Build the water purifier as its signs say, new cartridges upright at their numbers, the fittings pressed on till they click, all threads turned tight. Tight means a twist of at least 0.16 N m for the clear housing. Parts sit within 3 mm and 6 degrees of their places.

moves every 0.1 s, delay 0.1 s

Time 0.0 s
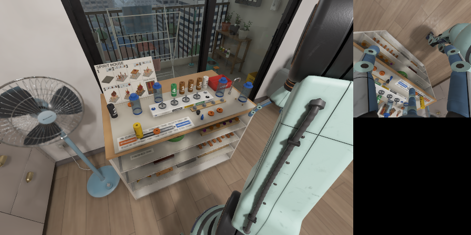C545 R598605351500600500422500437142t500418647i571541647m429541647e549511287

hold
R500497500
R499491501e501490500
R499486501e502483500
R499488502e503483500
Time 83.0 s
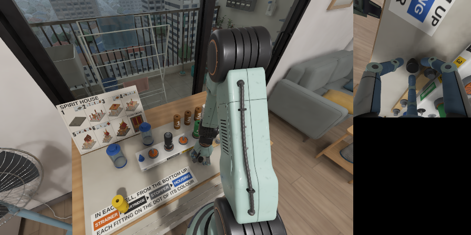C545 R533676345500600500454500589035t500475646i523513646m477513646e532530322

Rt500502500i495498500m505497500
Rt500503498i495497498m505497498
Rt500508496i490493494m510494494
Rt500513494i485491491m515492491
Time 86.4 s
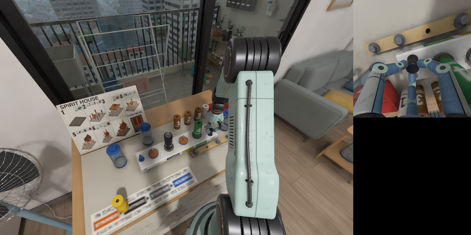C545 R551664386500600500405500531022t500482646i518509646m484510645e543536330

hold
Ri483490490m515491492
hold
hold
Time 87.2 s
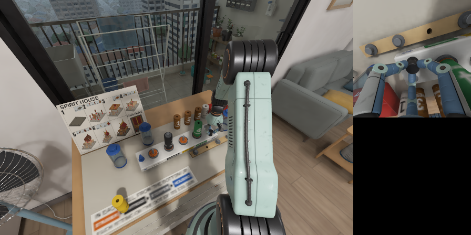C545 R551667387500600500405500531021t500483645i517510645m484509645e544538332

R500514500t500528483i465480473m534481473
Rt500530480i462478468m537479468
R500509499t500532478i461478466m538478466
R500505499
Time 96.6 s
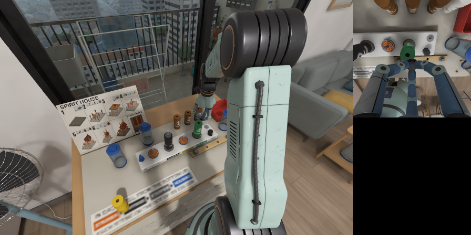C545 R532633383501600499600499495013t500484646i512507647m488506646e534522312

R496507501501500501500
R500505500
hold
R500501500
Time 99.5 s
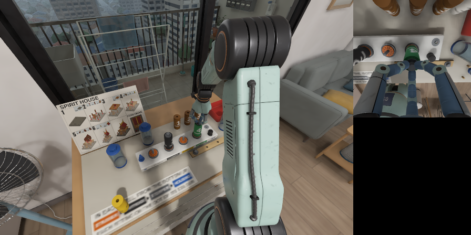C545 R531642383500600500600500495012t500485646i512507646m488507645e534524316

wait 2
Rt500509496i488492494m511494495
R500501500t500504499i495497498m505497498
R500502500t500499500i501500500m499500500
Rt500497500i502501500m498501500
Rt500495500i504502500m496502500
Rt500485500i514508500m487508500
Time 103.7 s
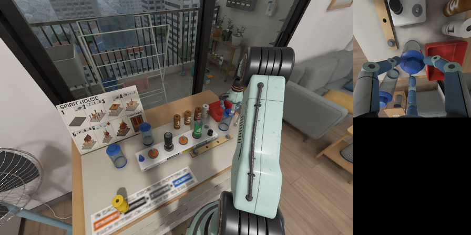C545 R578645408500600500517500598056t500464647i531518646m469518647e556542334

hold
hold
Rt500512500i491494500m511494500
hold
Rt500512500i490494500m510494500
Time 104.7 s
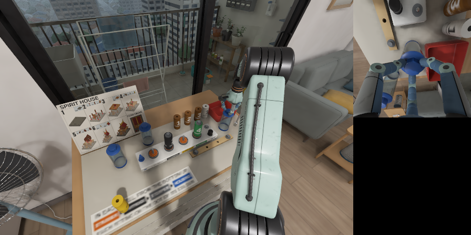C545 R578645408500600500517500598033t500477646i523513646m479512646e556542334

hold
Rt500520490
R500494499
R500482499m526485484
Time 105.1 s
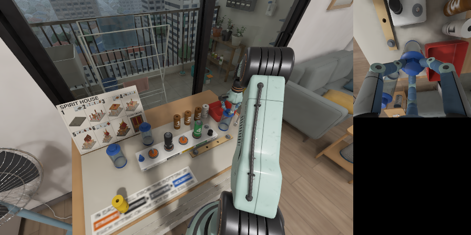C545 R578644407500600500517500598032t500477646i522513646m479512646e556542333

R500472500
R500466500
R496464498500496500500
R489463495500488500500
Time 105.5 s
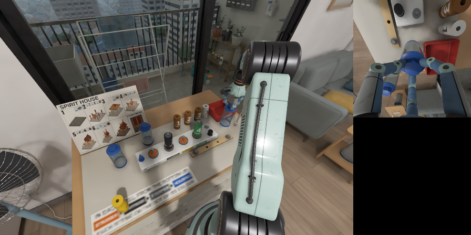C545 R578630407500600500515500599032t500477646i522513646m480512646e555536329

R480462491500477500500
R471462486500466500500
R463462482499458500500
R457463479499452500500
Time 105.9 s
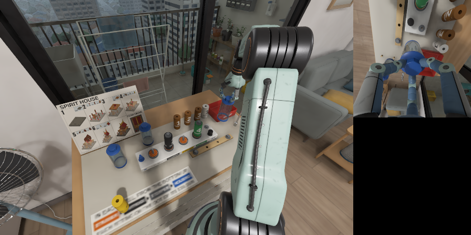C545 R566613401500600500468500595032t500477646i522513646m480512646e548527319

R455466478500449500500
R454469478500447500500
R455474478499448500500
R455480478499448500500
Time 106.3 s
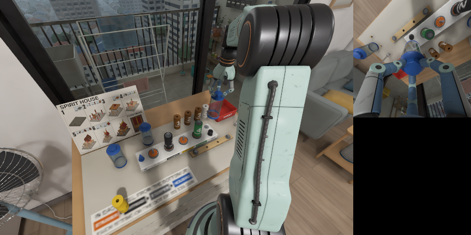C545 R546600391501600500410500544032t500477646i522513646m480512646e540518306

R455486478499448500500
R454491477500447501500
R454495477500447501500
R455498478499448500500
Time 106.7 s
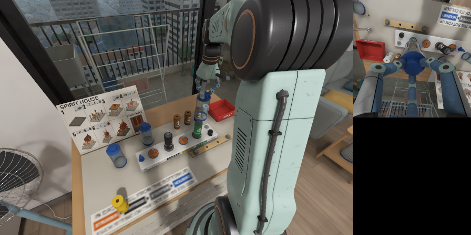C545 R526596380500600501406500466032t500477646i522513646m480512646e534513296

R456501478499449500500
R456503478500448501500
R455504478500448501500
R455504478500448500500
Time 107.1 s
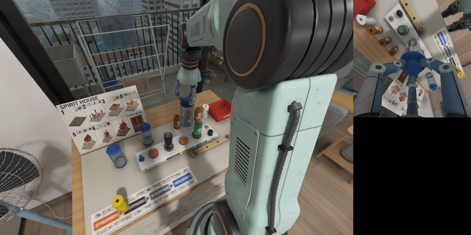C545 R507597370500600500458500409032t500477646i522513646m480512646e530512290

R459504480500452500500
R465505482500459501500
R473505487500469501500
R482505491500480501500
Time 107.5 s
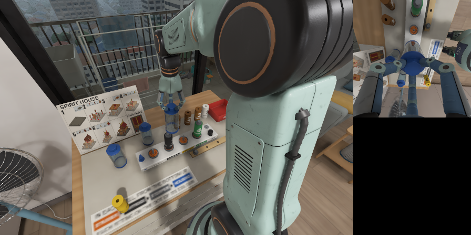C545 R492599362500600501519500402032t500477646i522513646m480512646e528511287

R491504495499489500500
R497503499
hold
hold
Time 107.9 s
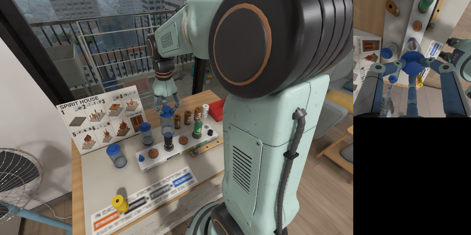C545 R489600361500600500529500404032t500477646i522513646m480512646e527512287

hold
R500500499
hold
hold
hold
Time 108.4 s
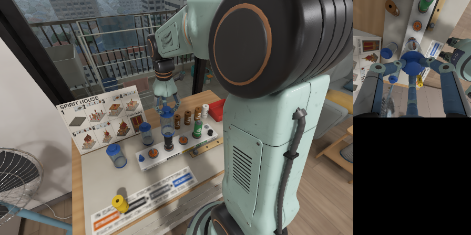C545 R489601360500600500528500404032t500477646i522513646m480512646e527511287

R500505500
R499512499
R499524499
R500535499
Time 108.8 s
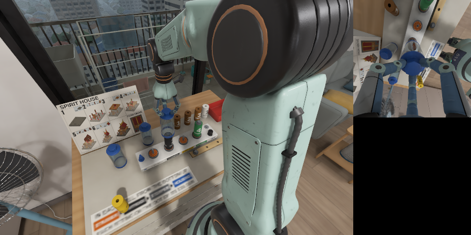C545 R489606360500600500528500404032t500477646i522513646m480512646e526512289

R500543499
R500544500
R500541500
R500535500
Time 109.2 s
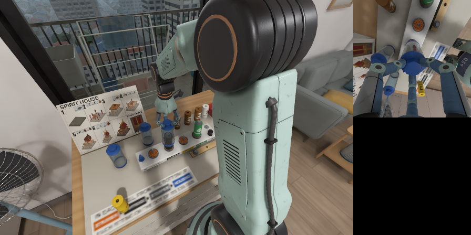C545 R489625360500600499528499404032t500477646i522513646m480512646e522515296

R500526499
R500517499
R500510500
R500506500501504500500
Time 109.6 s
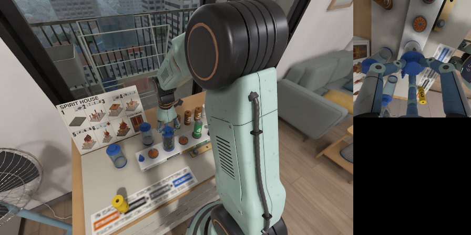C545 R489633360500600500528500404032t500477646i522513646m480513646e520517300

R500506501500523500500
R500505501500544500500
R500503501499554501500m523485486
R500503500500556501500
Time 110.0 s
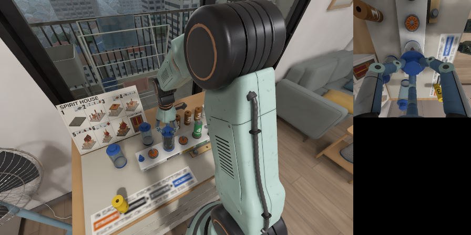C545 R489634361500600500474500403032t500476646i523512645m481512646e520518300

R501503500500556500500
R501503500499556500500
R500503500499555500500
R501503500499555500500
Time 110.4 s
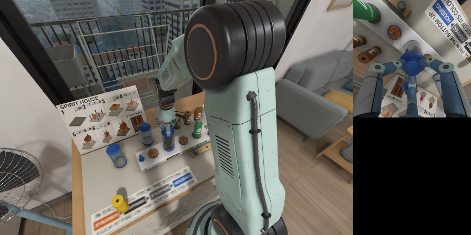C545 R489634361500600500411500454032t500476646i523512645m480512646e520518300

R501503500500557501500
R501503500500556500500
R501503499499556500500
R501503499499556501500
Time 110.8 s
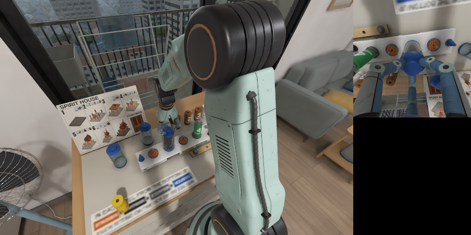C545 R489634361500600500406500535032t500476646i523512645m480512646e520518301

R501503499500556500500
R501503499500556500500
R501502499500556500500m523484485
R501502499499556500500
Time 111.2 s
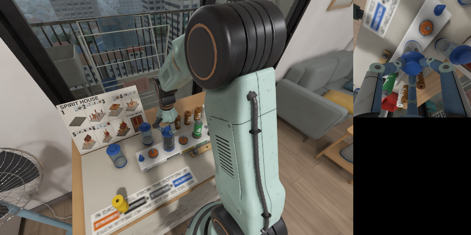C545 R490635361500600500464500593032t500477646i523512645m480512646e520518300

R501502499499555500500
R501502499500556500500
R501502499500556500500
R500501499500556500500
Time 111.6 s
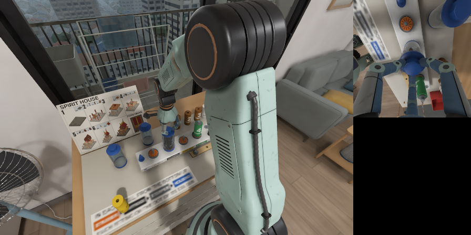C545 R490635360500600500545500589032t500476646i523512645m480512646e520518300

R500501499500555500500
R500501499500556500500
R500501499500556500500
R500501499500556500500
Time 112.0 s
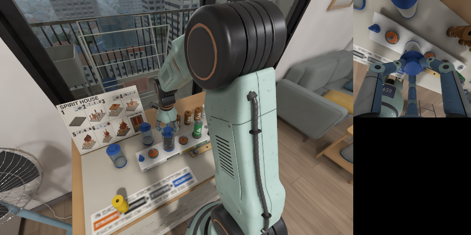C545 R489635360500600500596500527032t500476646i523512645m480512646e520518300

R500500499500556500500i474487486m523483486
R500500499499556500500
R500501499499556500500
R500501499500552500500
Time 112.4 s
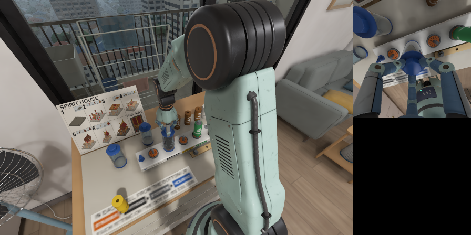C545 R489635360500600500589500455032t500476646i523512645m480511646e520518300

R500500499500532500500
R500500499500512500500
hold
hold
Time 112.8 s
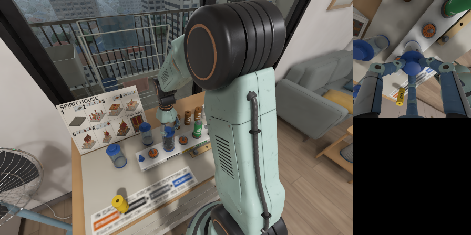C545 R489635360500600500566500425032t500476646i523512645m480511646e520518300

R501500500500499500500t500516493i480490490m518487490
R502500501500496500500t500506498i493496497m506495497
R502499501500492500500t500499500i501500500m499501500
R501500500500485500500t500497500i503501500m498502500
R501500500500468500500t500496500i505502500m497503500
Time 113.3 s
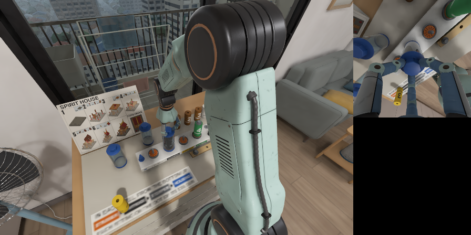C545 R489635361500600500572500431036t500474646i523513646m477511646e520518300

R500500500500452499500t500494500i507504501m494505500
R500500500500445499500t500494500i503503501
R500500500500444500500t500497500m497503500
R500500500500443500500i500501500m499501500
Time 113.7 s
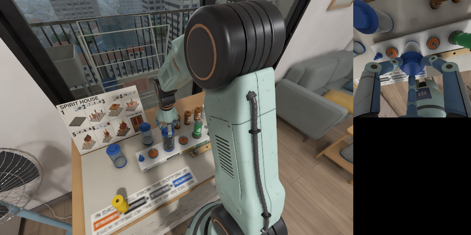C545 R489635360500600500600500495049t500467646i528516646m472516646e520518300

R500500500500443500500
R500500500500443500500
R500500500500443500500
R500500500500443500500
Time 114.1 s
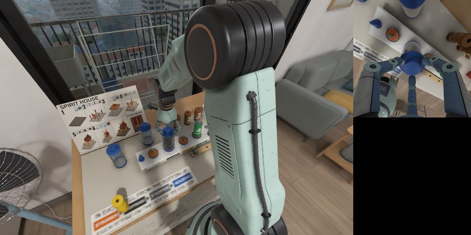C545 R489635360500600500569500573050t500467646i528517646m472516646e520518300

R500500500500443500500
R500500500500444500500
R500500500500443500500
R500500500500443500500
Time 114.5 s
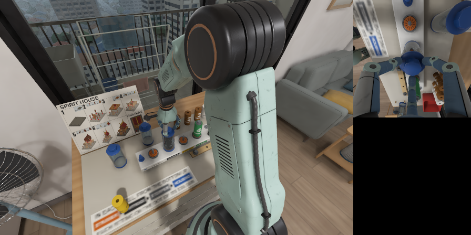C545 R489635360500600500489500599050t500467646i528517646m472516646e520518300

R500500500500443500500
R500500500501442500500
R500500500501442500500
R500500500500443499500
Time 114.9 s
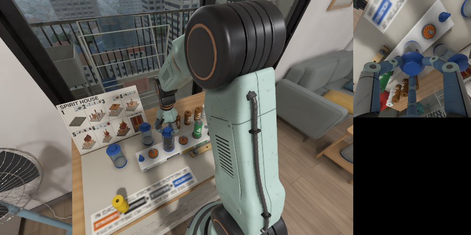C545 R489635360500600500424500565050t500467646i528517646m472516646e520518300

R500500500500443499500
R500500500500443500500
R500500500500448500500
R500500500500467500500
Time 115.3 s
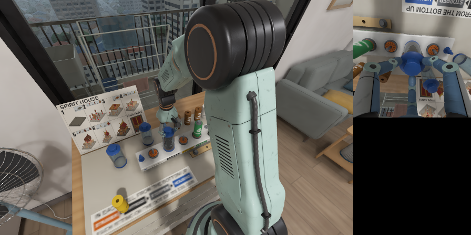C545 R489635360500600500403500474050t500467646i528517646m472516646e520518300

hold
hold
hold
Rt500511500i490494500m510494500
